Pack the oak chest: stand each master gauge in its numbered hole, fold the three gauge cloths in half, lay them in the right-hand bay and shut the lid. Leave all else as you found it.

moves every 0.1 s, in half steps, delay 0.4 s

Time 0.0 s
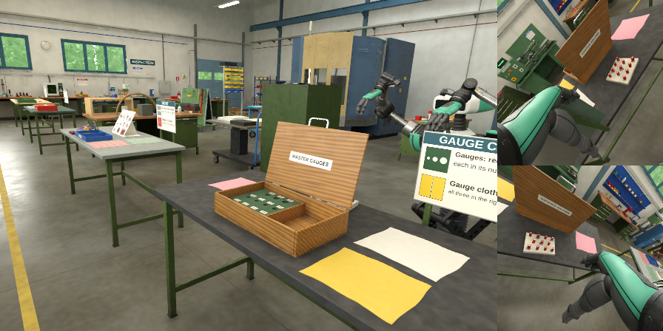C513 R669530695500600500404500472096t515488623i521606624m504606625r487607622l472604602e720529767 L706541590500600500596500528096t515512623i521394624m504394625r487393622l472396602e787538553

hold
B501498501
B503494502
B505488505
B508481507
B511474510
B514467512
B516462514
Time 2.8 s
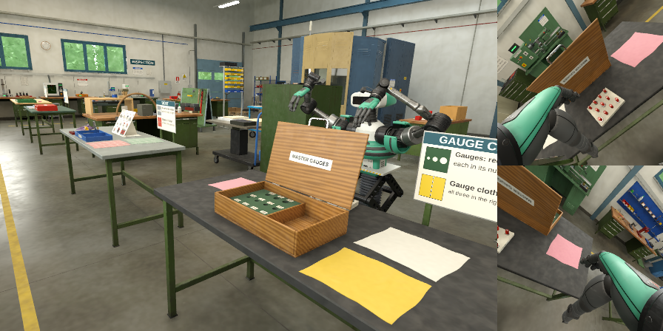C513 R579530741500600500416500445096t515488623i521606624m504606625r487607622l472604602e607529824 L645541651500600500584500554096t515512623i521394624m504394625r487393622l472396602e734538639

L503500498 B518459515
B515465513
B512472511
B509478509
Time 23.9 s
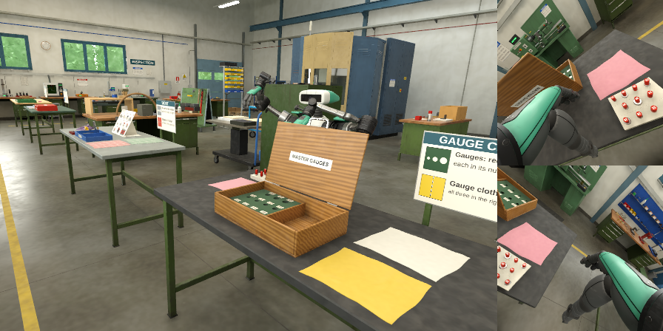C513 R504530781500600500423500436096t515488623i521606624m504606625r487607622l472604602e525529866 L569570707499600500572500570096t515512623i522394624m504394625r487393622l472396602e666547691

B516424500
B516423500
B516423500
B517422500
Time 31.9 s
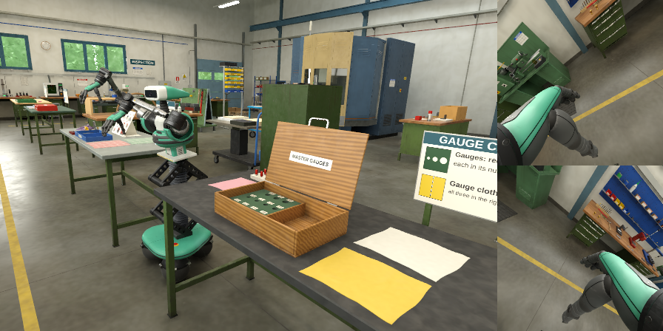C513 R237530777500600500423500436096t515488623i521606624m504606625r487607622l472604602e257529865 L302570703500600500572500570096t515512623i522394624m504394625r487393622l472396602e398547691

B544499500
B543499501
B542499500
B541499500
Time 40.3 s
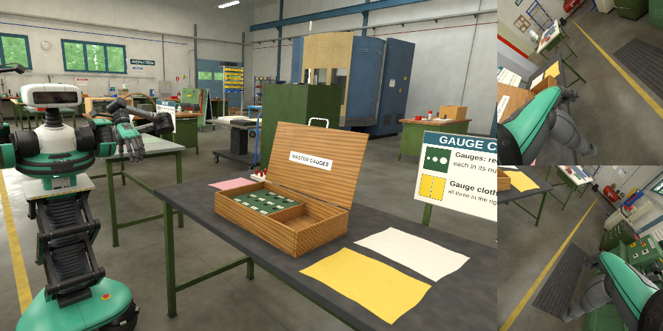C513 R306530492500600500565500424096t515488623i521606624m504606625r487607622l472604602e219529510 L379570558500600500429500571096t515512623i522394624m504394625r487393622l472396602e391547653

hold
hold
hold
hold
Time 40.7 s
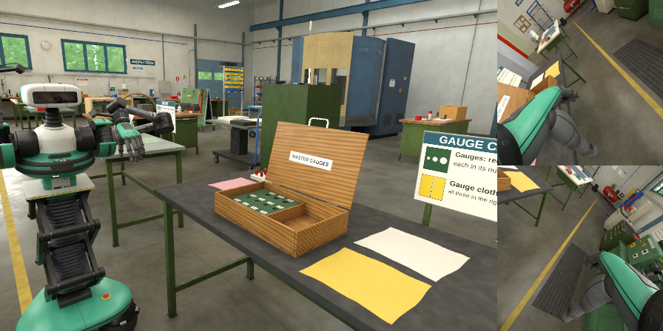C513 R305530492500600500565500424096t515488623i521606624m504606625r487607622l472604602e219529510 L379570558500600499429500571096t515512623i522394624m504394625r487393622l472396602e391547653

hold
hold
hold
hold
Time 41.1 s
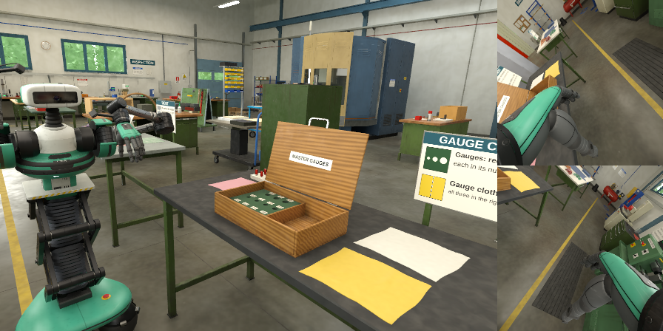C513 R305530492500600500565500424096t515488623i521606624m504606625r487607622l472604602e219529509 L379570558500600500429500571096t515512623i522394624m504394625r487393622l472396602e391547653

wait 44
B502501500
B506503501
B510506502
B514508504
B519510504
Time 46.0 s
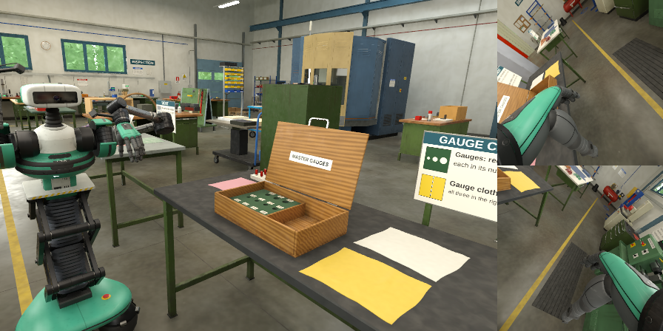C513 R305530492500600500565500424096t515488623i521606624m504606625r487607622l472604602e219529510 L379570558500600500429500571096t515512623i522394624m504394625r487393622l472396602e391547653

B523512505
B526514505
B529515506
B532517507
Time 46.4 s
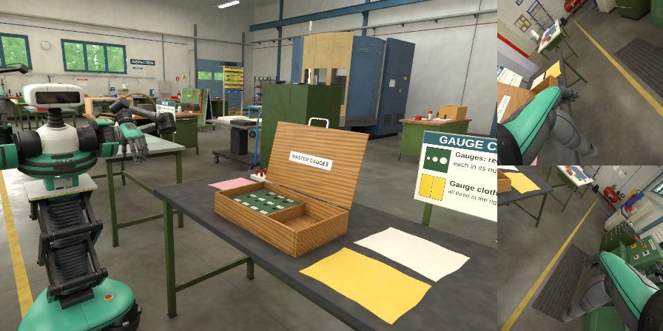C513 R311530491500600500565500424096t515488623i521606624m504606625r487607622l472604602e223529508 L384570557500600499429500570096t515512623i522394624m504394625r487393622l472396602e395547652

B535519508
B537521508
B540521509
B542522509
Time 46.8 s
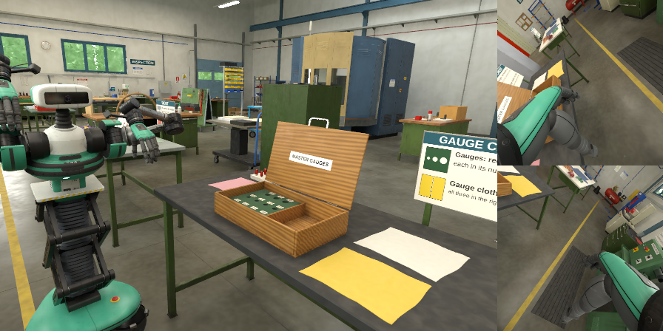C513 R324530487500600500566500425096t515488623i521606624m504606625r487607622l472604602e236529503 L396570554500600499428500569096t515512623i522394624m504394625r487393622l472396602e405547650

B544523509
B544524509
B545525510
B545525510
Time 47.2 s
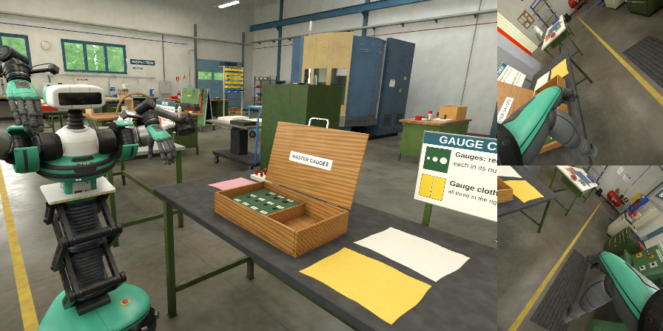C513 R344530482500600500568500427096t515488623i521606624m504606625r487607622l472604602e254529496 L414570551500600499426500567096t515512623i522394624m504394625r487393622l472396602e420547647

B545525510
B545524510
B544524510
B543523509
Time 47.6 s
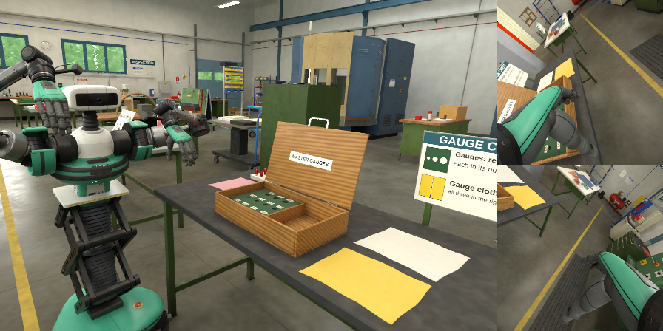C513 R367530476500600500570500429096t515488623i521606624m504606625r487607622l472604602e276529488 L435570548500600500424500565096t515512623i522394624m504394625r487393622l472396602e438547643

B541522509
B539521508
B537520508
B534518507
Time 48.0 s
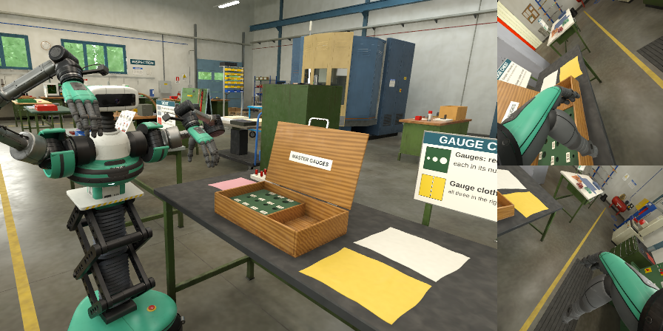C513 R387530472500600500572500430096t515488623i521606624m504606625r487607622l472604602e300529481 L454570545500600499423500563096t515512623i522394624m504394625r487393622l472396602e457547640

B531517507
B528515506
B525513505
B521511505
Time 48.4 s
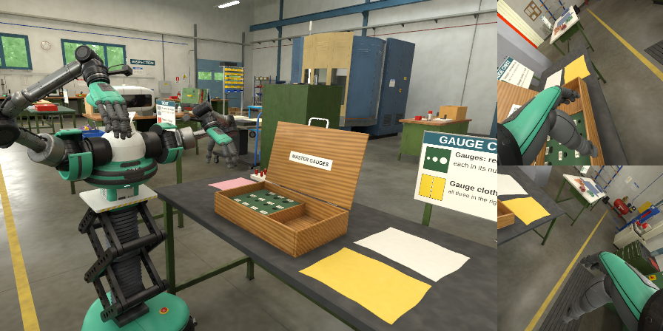C513 R410530468500600500574500432096t515488623i521606624m504606625r487607622l472604602e320529475 L475570543500600500421500561096t515512623i522394624m504394625r487393622l472396602e473547638

B517509504
B513507503
B509505502
hold
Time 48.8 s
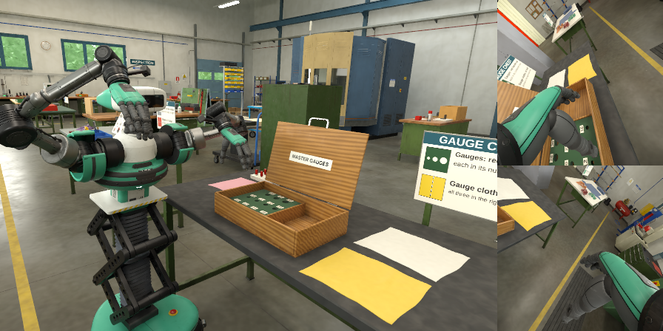C513 R425530466500600500575500434096t515488623i521606624m504606625r487607622l472604602e335529471 L488570541500600499420500560096t515512623i522394624m504394625r487393622l472396602e485547637

hold
hold
hold
hold
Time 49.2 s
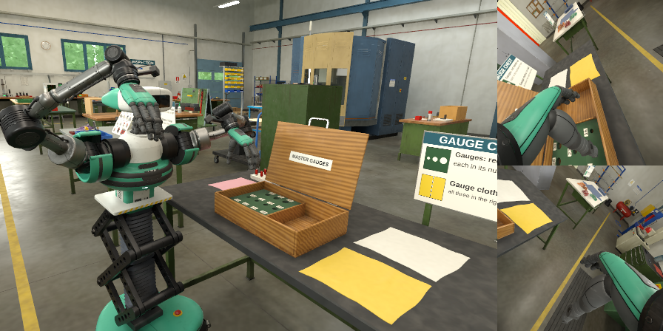C513 R431530465500600500575500434096t515488623i521606624m504606625r487607622l472604602e342529469 L494570541500600500420500559096t515512623i522394624m504394625r487393622l472396602e491547637

hold
hold
hold
hold
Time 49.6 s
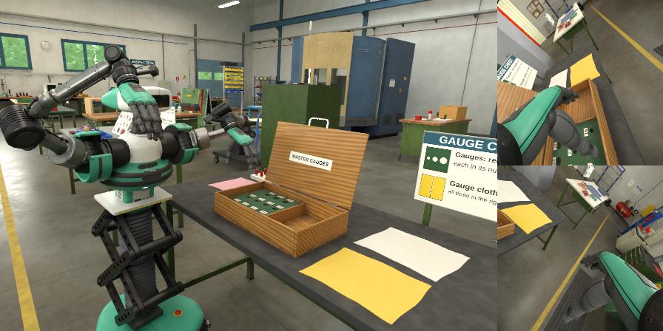C513 R430530465500600500575500434096t515488623i521606624m504606625r487607622l472604602e343529469 L493570541500600499420500559096t515512623i522394624m504394625r487393622l472396602e491547637

hold
hold
hold
hold
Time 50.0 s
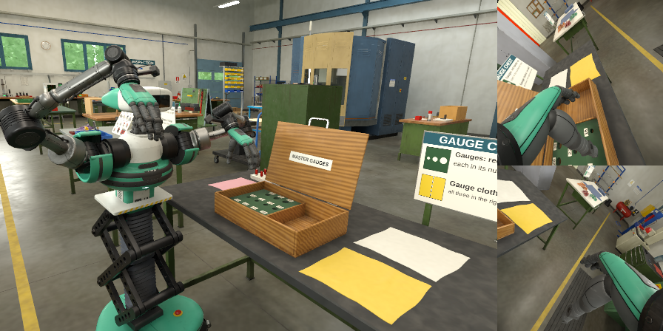C513 R431530465500600500575500434096t515488623i521606624m504606625r487607622l472604602e343529469 L494570541500600500420500559096t515512623i522394624m504394625r487393622l472396602e491547637

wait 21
Lr500508501l500501501
Li501500500m501500500r500538496l502520507
Li502500500m502500500r502562471l505552498
Lm502500500r502552451l507562471
Lr503524452l505539452
Ll502512463
Ll500499484
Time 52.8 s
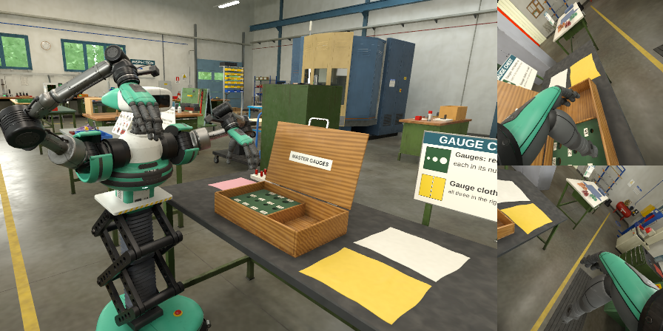C513 R431530465500600500575500434096t515488623i521606624m504606625r487607622l472604602e343529469 L494570541500600500420500559096t515512623i522394624m504394625r487408623l472402605e491547637

Ll501500498
Lr500500499l501500498
Ll500500498
hold
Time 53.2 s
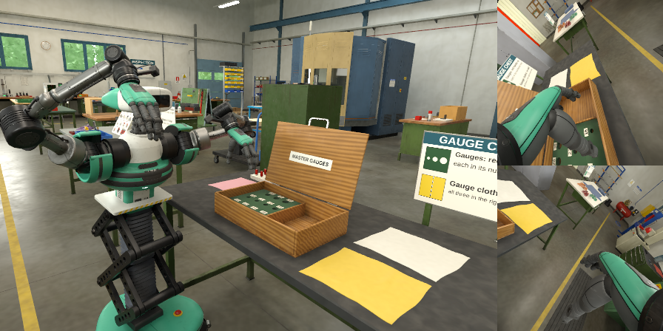C513 R431530465500600500575500434096t515488623i521606624m504606625r487607622l472604602e343529469 L494570541500600500420500559096t515512623i523394624m506394625r490460569l479462565e491547637

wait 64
L504502515t500491501i500508501m500504500
L509506531500498500500t500485501i500513501m500510500
L517512558500494500500t500484501i500514501m500512500
L526516579500492500500t500486500i500512500m500512500
L531520595500492500500t500486500i500512500m500512500
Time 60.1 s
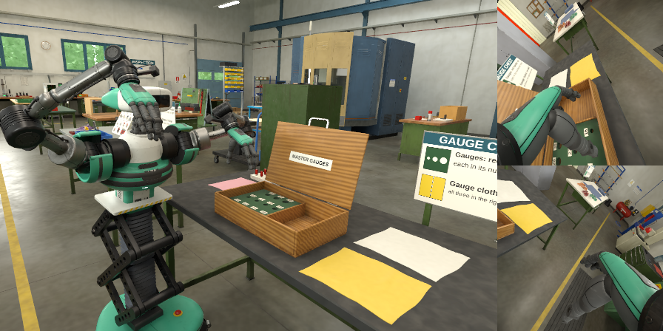C513 R431530465500600500575500434096t515488623i521606624m504606625r487607622l472604602e343529469 L494570541500600500420500559096t515511623i523395624m506394625r490460566l479461560e491547637

L533522601500492500500t500486500i500511500m500512500
L531522602501492502500t500489500i500512500m500512500
L531520602501492502500t500497500i500505500m500512500
L532520599502492499500t500498500i500505500m500505500
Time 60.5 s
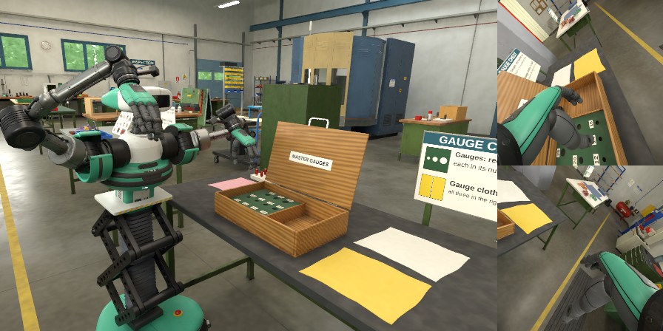C513 R431530465500600500575500434096t515488623i521606624m504606625r487607622l472604602e343529469 L497572551500600499418501557070t515494624i523411626m506406625r490460566l479461560e489551647

L532522599502492499500t500498500i500503500m500505500
L532522599503492500500t500497500m500502500e430544560
Re502504499 L529520602501492502500t501486497i500508498m500508498r500500498l501499498e427546549
L524520603500492500500t500498500i500502500m500502500r499500500l500499500e424548542
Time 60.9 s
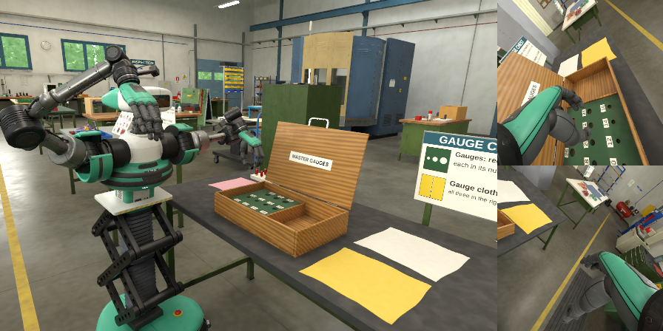C513 R431530465500600500575500434096t515488623i521606624m504606625r487607622l472604602e343529469 L504577575500600499414500552042t515481624i523424626m506424625r490460566l479461560e478560665

L515516605500490500500t500503500i500499500r500500501
L501516606502490499500r500500501l500500501
L487512607503490500500t500504501
L474508604503490500500t500501501e412544518
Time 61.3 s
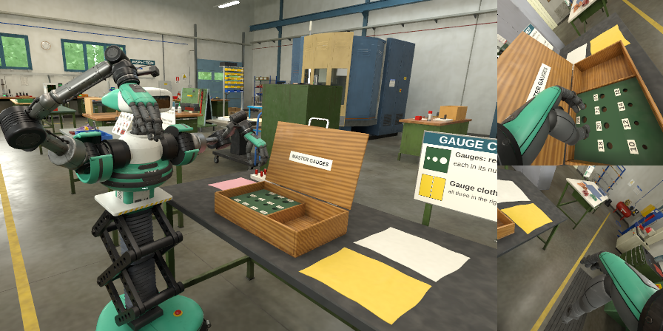C513 R431530465500600500575500434096t515488623i521606624m504606625r487607622l472604602e343529469 L510582595500600500412500547027t515473623i523431625m506430624r490460565l479461559e463570677

L465504601500490500500e415550508
L457502597500490500500
L451502596501490502500
L451498594501488502500e420538491
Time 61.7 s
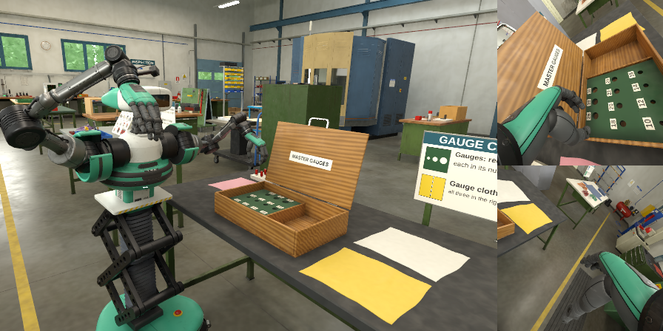C513 R431530465500600500575500434096t515488623i521606624m504606625r487607622l472604602e343529469 L510584614500600500409500541035t515478624i523428625m506428625r490460566l479461560e445578684

L454500597501488502500e432538484
L465504601500486500500e465564471
L477512604500482500500e523596452
L497520604501476502500e560600443
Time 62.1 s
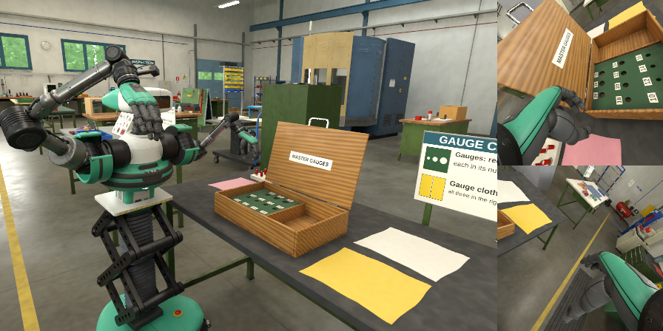C513 R431530465500600500575500434096t515488623i521606624m504606625r487607622l472604602e343529469 L501585637500600500406500534035t515479625i523428625m506428625r490460566l479461560e427588685

L515524600501474502500e565572450
L529526599501472502500e545538470
L537528596501470502500e525516486
L544530592503468500500e502496503
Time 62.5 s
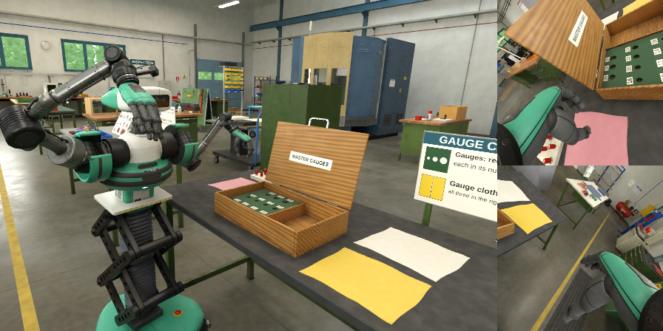C513 R430530465500600500575500434096t515488623i521606624m504606625r487607622l472604602e343529469 L494587657501600499403501523035t515479625i523428625m506428625r490460566l479461560e420602679

L548530592503468500500e484478518
L550532593503468500500e478470524
L550530593502468499500e495474519
L550530593503466498500e510482513
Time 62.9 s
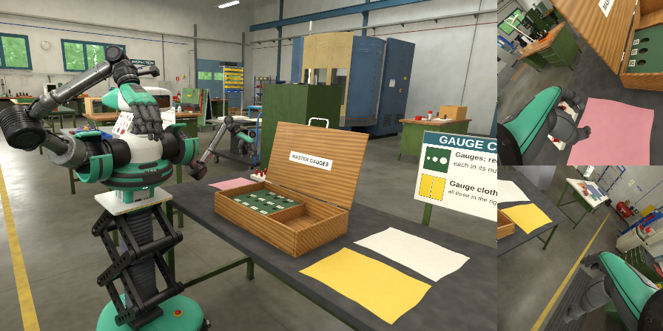C513 R431530465500600500575500434096t515488623i521606624m504606625r487607622l472604602e343529469 L500592677500600499400500503035t515479625i523428625m506428625r490460566l479461560e429612672

L551530592503466498500e520484510
L553530591502468499500e527482509
L551530592502468499500e533478510
L551532592503468500500e536476510
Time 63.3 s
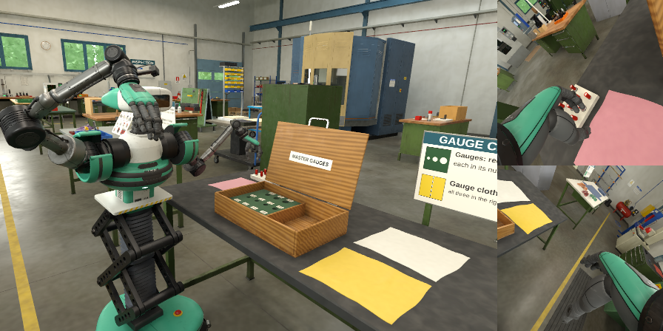C513 R431530465500600500575500434096t515488623i521606624m504606625r487607622l472604602e343529469 L509599696499600499402499481035t515478625i523428625m506428625r490460566l479461560e426608675

L551530592504468499500e540472509
L553530591503468498500e547468509
L551528592503468498500e552462508
L549528589502468499500e556458504
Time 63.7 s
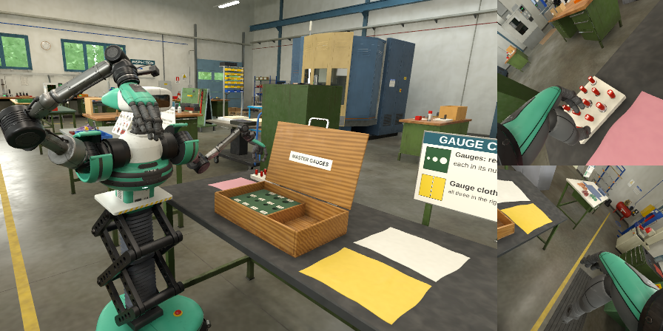C513 R431530465500600500575500434096t515488623i521606624m504606625r487607622l472604602e343529469 L518605712499600498407499463035t515478625i523428625m506428625r490460566l479461560e432604677

L547526583504470499500e560454502
L538518562504476499500
L526510540503484498500
L515500519
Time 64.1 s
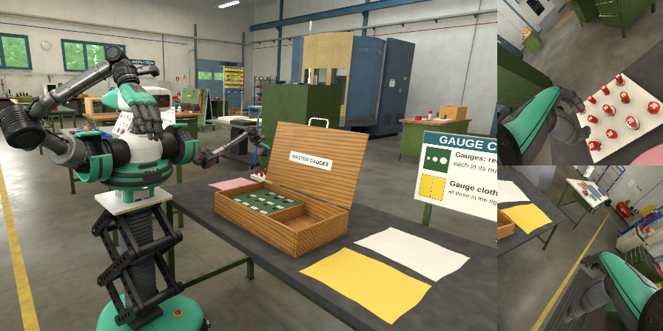C513 R431530465500600500575500434096t515488623i521606624m504606625r487607622l472604602e343529469 L528613733499600499419499441035t515478625i523428625m506428625r490460566l479461560e441597679

L506496508
hold
hold
hold
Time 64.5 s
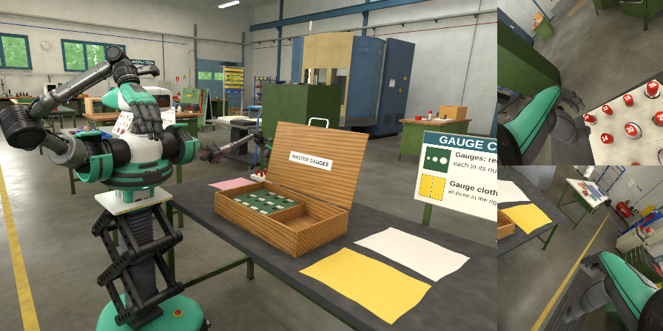C513 R431530465500600500575500434096t515488623i521606624m504606625r487607622l472604602e343529469 L534617745500600499428499430035t515478625i523428625m506428625r490460566l479461560e451589679

hold
L501506502
L502514503
L504526505
L504532505
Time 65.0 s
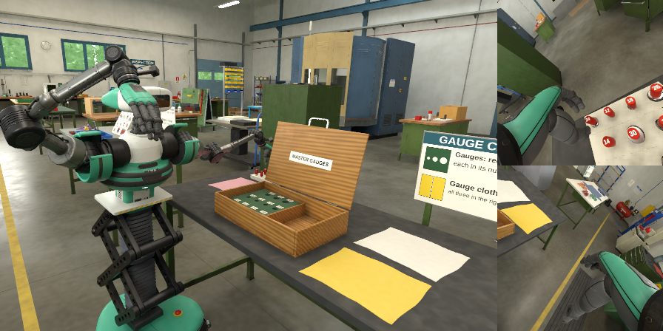C513 R431530465500600500575500434096t515488623i521606624m504606625r487607622l472604602e343529469 L535617745500600500429500430035t515478625i523428625m506428625r490460566l479461560e452589679

L502536503
L501534502
L500526500
L500516500
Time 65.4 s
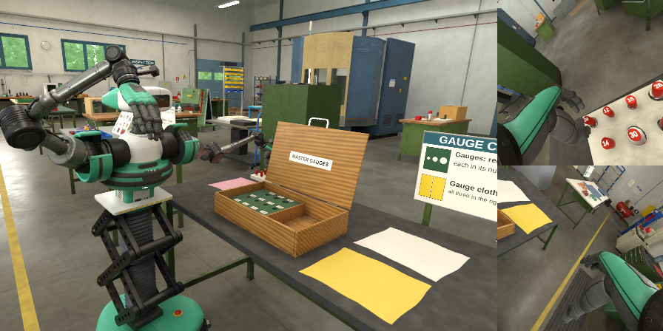C513 R431530465500600500575500434096t515488623i521606624m504606625r487607622l472604602e343529469 L535621746500600500429500430035t515478625i523428625m506428625r490460566l479461560e452589679

L500506500
hold
hold
hold
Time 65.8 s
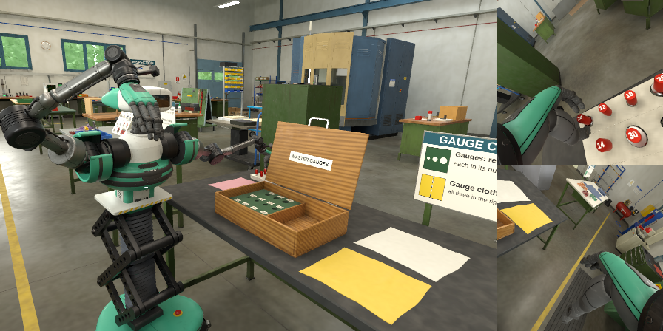C513 R431530465500600500575500434096t515488623i521606624m504606625r487607622l472604602e343529469 L536627746500600500429500430035t515478625i523428625m506428625r490460566l479461560e452591678

Lt500494500i500504500m500505500
hold
Lt500494500i500504500m500505500
Lt500495500i500504500m500505500
Lt500495500i500504500m500505500
Lt500495500i500504500m500505500
